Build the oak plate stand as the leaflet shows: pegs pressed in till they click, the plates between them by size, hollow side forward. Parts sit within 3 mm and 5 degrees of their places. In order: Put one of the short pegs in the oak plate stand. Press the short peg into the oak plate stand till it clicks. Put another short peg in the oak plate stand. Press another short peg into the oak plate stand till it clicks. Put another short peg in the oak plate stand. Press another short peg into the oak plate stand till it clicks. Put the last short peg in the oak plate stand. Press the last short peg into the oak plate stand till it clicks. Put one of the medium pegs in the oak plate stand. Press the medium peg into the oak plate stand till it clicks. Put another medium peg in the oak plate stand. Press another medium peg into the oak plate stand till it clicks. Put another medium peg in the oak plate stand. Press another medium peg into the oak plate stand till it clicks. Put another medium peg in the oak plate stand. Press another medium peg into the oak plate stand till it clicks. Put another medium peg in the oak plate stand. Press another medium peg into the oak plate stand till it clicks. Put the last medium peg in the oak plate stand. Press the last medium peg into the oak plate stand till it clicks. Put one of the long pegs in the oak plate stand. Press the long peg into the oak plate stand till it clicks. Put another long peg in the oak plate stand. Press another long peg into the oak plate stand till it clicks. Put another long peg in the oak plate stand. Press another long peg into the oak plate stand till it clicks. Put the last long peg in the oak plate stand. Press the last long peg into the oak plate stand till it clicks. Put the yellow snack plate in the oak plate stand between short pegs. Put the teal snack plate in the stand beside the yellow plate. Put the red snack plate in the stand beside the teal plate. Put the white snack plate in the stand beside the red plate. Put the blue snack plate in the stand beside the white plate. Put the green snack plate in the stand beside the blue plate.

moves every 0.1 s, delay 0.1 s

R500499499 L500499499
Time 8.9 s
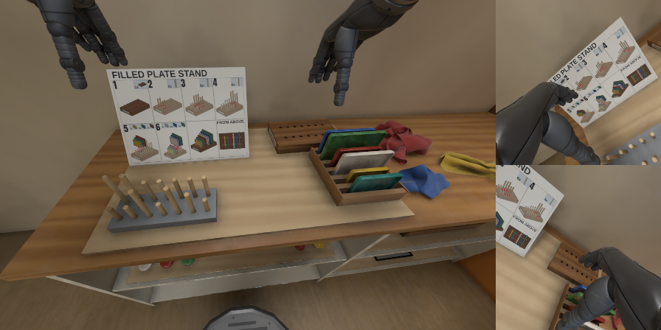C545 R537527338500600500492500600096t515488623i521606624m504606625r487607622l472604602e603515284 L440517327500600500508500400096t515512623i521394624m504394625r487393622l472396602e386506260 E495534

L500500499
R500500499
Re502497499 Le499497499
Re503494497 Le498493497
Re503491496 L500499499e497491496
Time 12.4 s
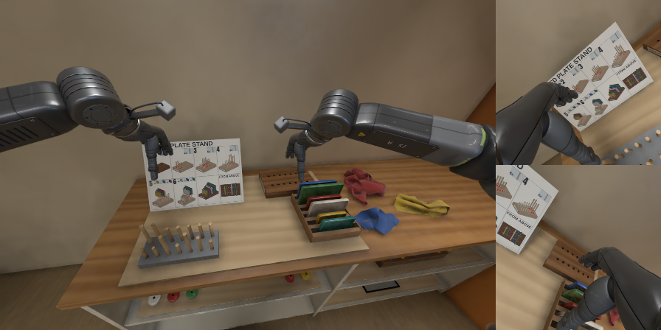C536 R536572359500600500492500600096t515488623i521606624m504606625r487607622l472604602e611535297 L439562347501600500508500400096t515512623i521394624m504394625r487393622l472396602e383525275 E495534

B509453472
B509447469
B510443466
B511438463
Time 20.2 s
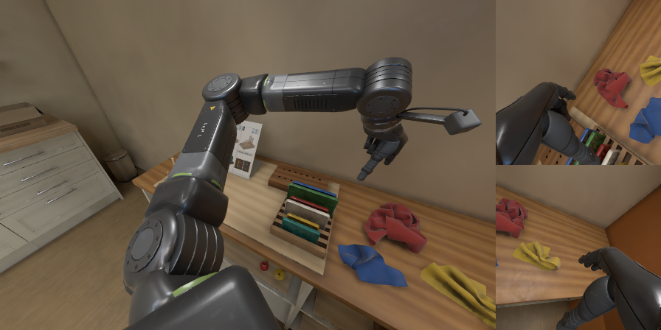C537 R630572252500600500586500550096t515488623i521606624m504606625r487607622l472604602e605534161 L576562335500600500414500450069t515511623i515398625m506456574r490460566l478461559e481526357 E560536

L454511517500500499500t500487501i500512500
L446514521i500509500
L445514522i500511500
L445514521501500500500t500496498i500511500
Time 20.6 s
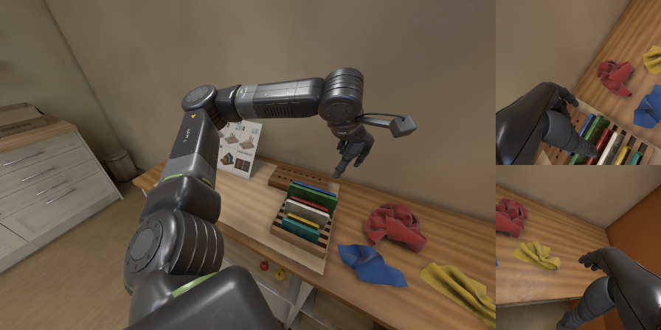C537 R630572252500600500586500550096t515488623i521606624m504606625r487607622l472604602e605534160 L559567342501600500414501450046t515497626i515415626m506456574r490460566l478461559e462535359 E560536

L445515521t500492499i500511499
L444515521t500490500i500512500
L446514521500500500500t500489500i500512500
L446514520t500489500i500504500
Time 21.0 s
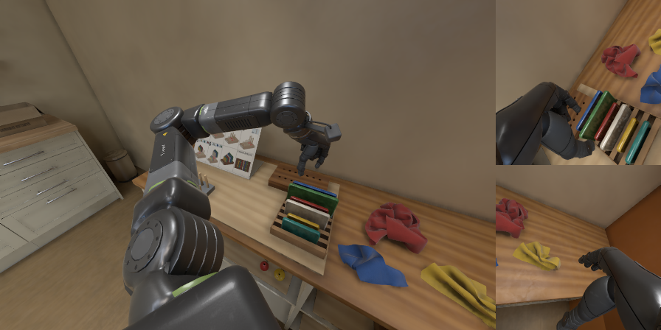C537 R630572252500600500586500550096t515488623i521606624m504606625r487607622l472604602e605534160 L538573351502600501414502450030t515488625i515430625m506457574r490460566l478461559e439549355 E560536

L446514520t500490500i500504500
L445515521500500500500t500490500e453540467
L446514521t500497499i500505499e459542465
L446514521501500499500t501482495i503520493m500500498r500500498l500499499
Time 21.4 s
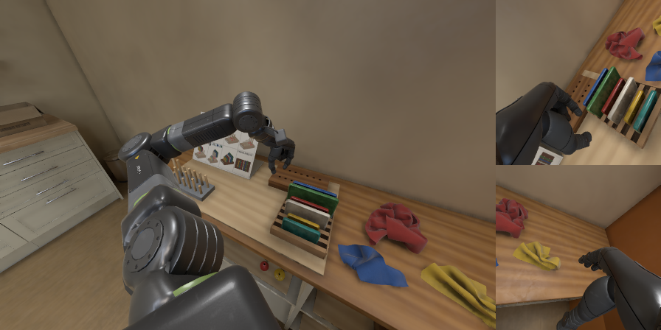C537 R630571252500600500586500550096t515488623i521606624m504606625r487607622l472604602e606534160 L517579359502600501414502450015t515476625i515435626m506457574r490460566l478461559e421564343 E560536

L446514521t500497500i499500500m499500500r499500500l501500500
L446514521i499494502m500500501r500500501
L446515521t500500501i500497502m500500501r500500501e479527463
L446515521t500501501i500496501
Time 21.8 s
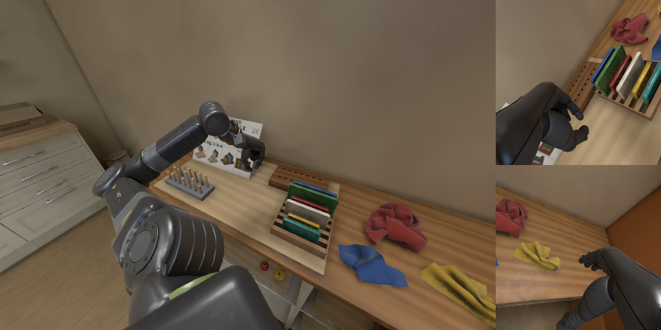C537 R630571252500600500586500550096t515488623i521606624m504606625r487607622l472604602e606534160 L496584368503600501414504450009t515471624i515438625m506456575r490460566l479461559e410575327 E560536

L447515522501500500500
L447514522e489516472
L447514521501500500500i499498500e492514476
L447514521e494511480
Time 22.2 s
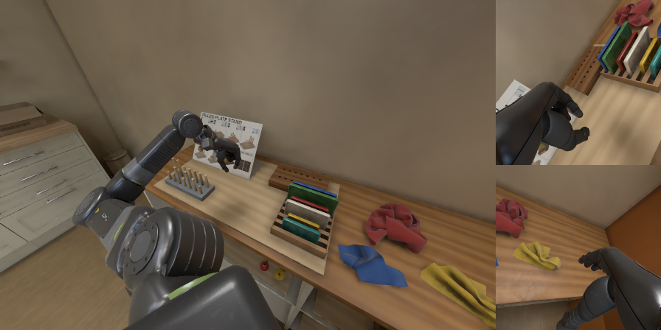C537 R630571252500600500586500550096t515488623i521606624m504606625r487607622l472604602e606534161 L476590376504600502414505450009t515471625i516436626m506456574r490460566l479461559e406583316 E560536

L447514521500500500500e496508484
L447514521e497505489
L447515521501500500500e498504492
L450519520501500500500e499503495
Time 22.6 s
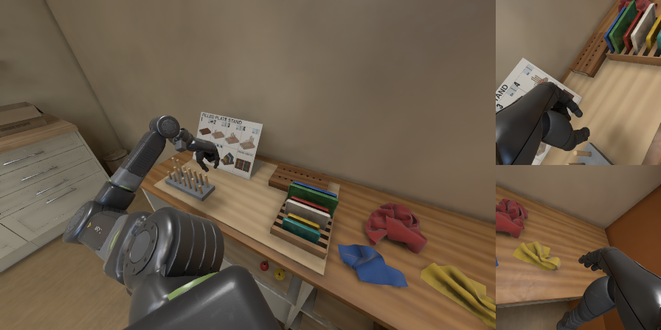C537 R630571252500600500586500550096t515488623i521606624m504606625r487607622l472604602e606534161 L455596385505600502414505450010t515471625i515436625m506456574r490460566l479461559e404585311 E560536

L456522518
L471525512
L486523506
L497515501
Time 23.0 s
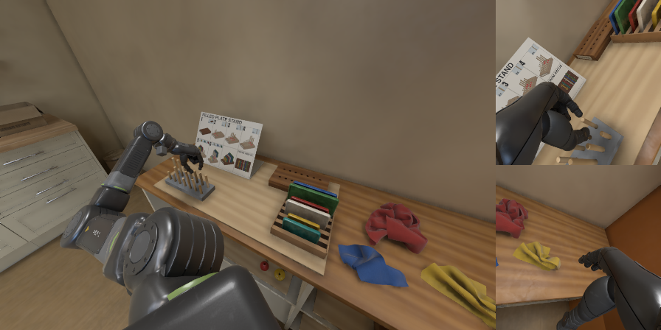C537 R630571252500600500586500550096t515488623i521606624m504606625r487607622l472604602e606534160 L439606391506600503414506450010t515471625i515436625m506456574r490460566l479461559e405587309 E560536

hold
hold
hold
L502499500
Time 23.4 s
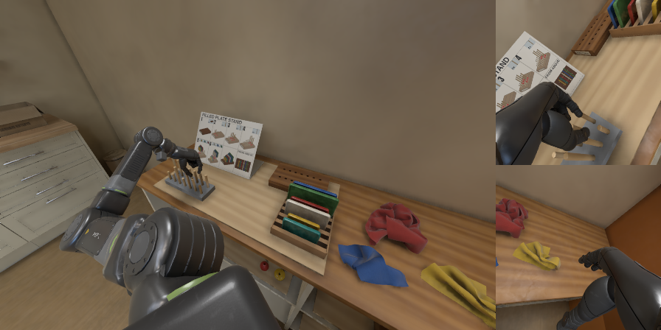C537 R630571252500600500586500550096t515488623i521606624m504606625r487607622l472604602e606534160 L439608391505600503414506450010t515471625i515436625m506456574r490460566l479461559e405587309 E560536

L503502500
L506506501
L507517501
L505529500e505513495
L502537500e506516493
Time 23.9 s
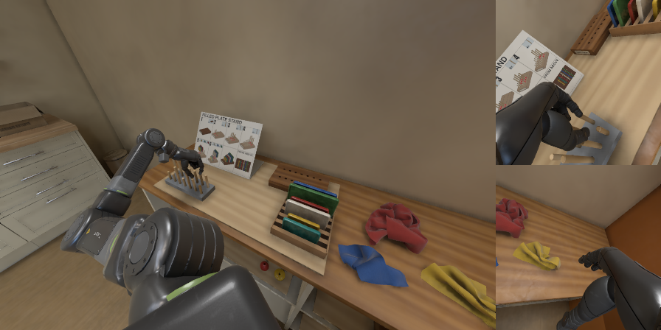C537 R630571252500600500586500550096t515488623i521606624m504606625r487607622l472604602e606534160 L440613391505600503414506450010t515471625i515436625m506456574r490460566l479461559e405590308 E560536

L501536499e506515493
L501529500e504511494
L501521499
L501513499t500494500i501505500
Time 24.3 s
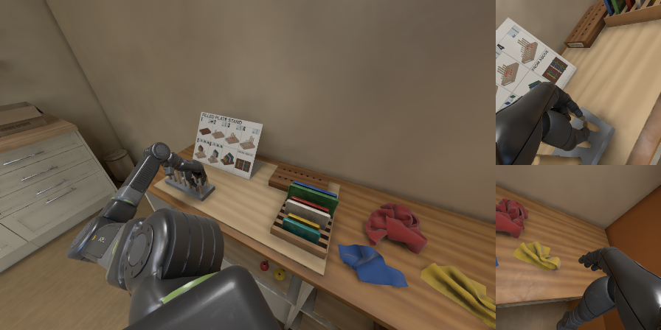C537 R630571252500600500586500550096t515488623i521606624m504606625r487607622l472604602e606534160 L440626391505600503414506450010t515471625i515436625m506456574r490460566l479461559e407594306 E560536

L501506500
Lt500494500i501505500
Lt500495500i500505500
Lt500499500i500501500
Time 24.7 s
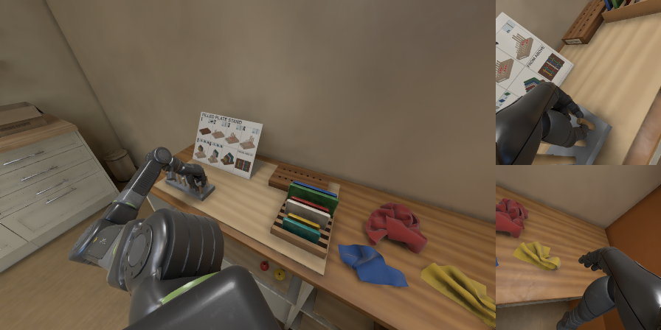C537 R630571252500600500586500550096t515488623i521606624m504606625r487607622l472604602e606534160 L440629391505600503414506450002t515465625i516441626m506456574r490460566l479461559e408595306 E560536

Lt500494498i500506498m500500499r500500499
Lt501489496i502511496m500500497r500500497l500500498
Lt501485495i502514495
L502499499i502513495m500500497r500500497l501500497
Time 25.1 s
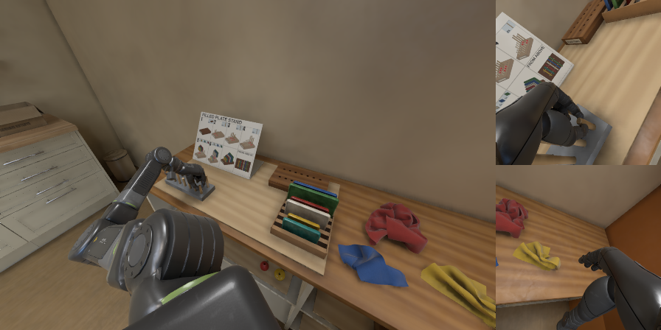C537 R630571252500600500586500550096t515488623i521606624m504606625r487607622l472604602e606534161 L440629391505600503414506450000t515464624i516442625m506456573r490460564l479461558e407595306 E560536

L502495499t501485495i502514495m500500497r500500497
L501487499m500500497r500500497l501499497
L501476500m500500497r500500497
L502467500
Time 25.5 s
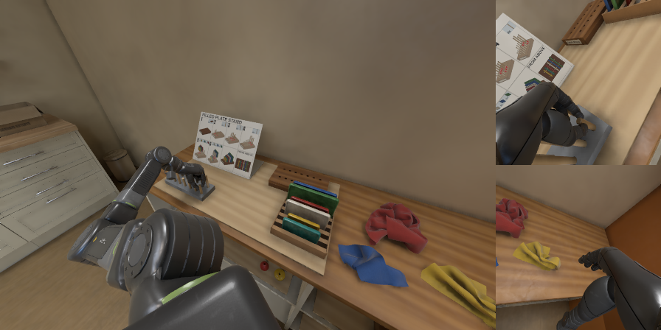C537 R630571252500600500586500550096t515488623i521606624m504606625r487607622l472604602e606534160 L440626391505600503414506450000t515464624i516442625m506456569r490460561l479461555e407593306 E560536

L513466503m500500497r500499497l500500498
L530472507e503493517
L546482511m500500497l500500498e508496523
L555490513e511497525
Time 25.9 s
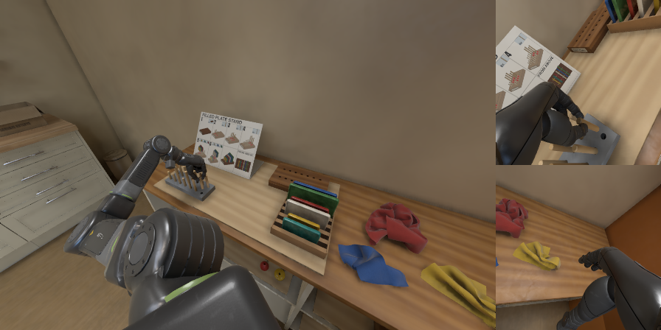C537 R630571252500600500586500550096t515488623i521606624m504606625r487607622l472604602e606534161 L447615393505600503414506450000t515464624i516442625m506456566r491459558l479460553e407590312 E560536

L558495513m500500497r499499499l500499499e511494526
L558497513e513493528
L558497513e514491530
L558496513m500499499r500499499l500499499e516488532
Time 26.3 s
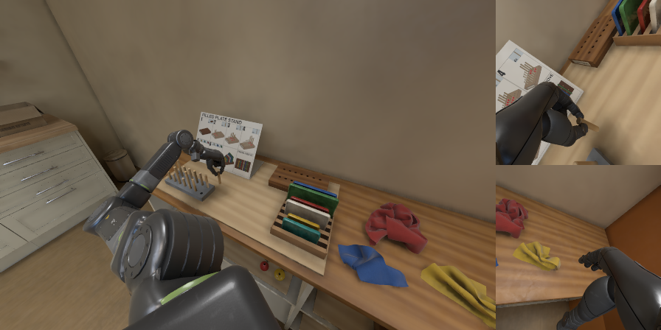C537 R630571252500600500586500550096t515488623i521606624m504606625r487607622l472604602e606534160 L468613398505600502414505450000t515464624i516442625m506456563r490459557l479459552e412587322 E560536

L558496513e517485532
L558496513e519481533
L557497513e521477534
L557497513e521466535
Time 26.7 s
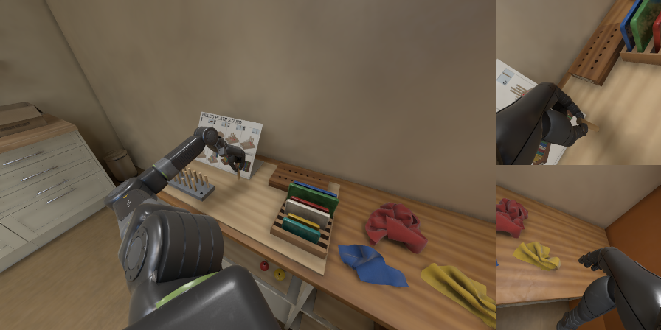C537 R630571252500600500586500550096t515488623i521606624m504606625r487607622l472604602e606534160 L490612403505600502414505450000t515464624i516442625m506455562r490458556l478459551e419580335 E560536

L556496513e523452536
L557496514e528442536
L557496513e537444535
L558497513e545451531
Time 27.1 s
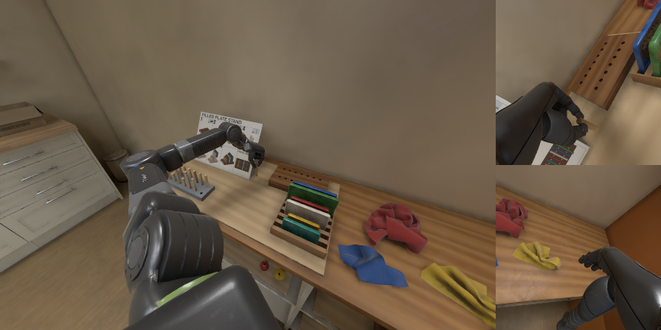C537 R630571252500600500586500550096t515488623i521606624m504606625r487607622l472604602e606534160 L512611408504600503414505450000t515464624i516442625m506455562r490458556l478459551e430560349 E560536

Re501500500 L556500513e549465526
L554505513e551478523
L543513508e542492516
L527518505
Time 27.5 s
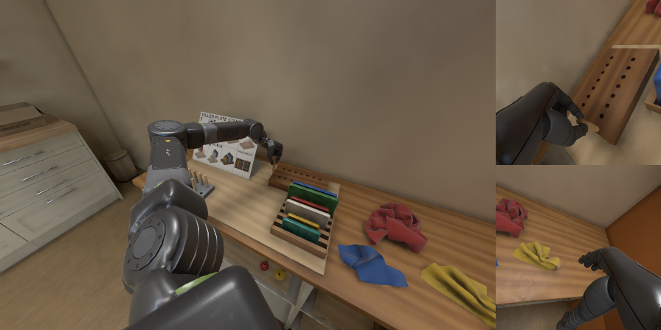C537 R630571252500600500586500550096t515488623i521606624m504606625r487607622l472604602e605534160 L533612413504600502414505450000t515464624i516442625m506455562r490458556l478459551e449549358 E560536

L508516501
L501509500
hold
hold
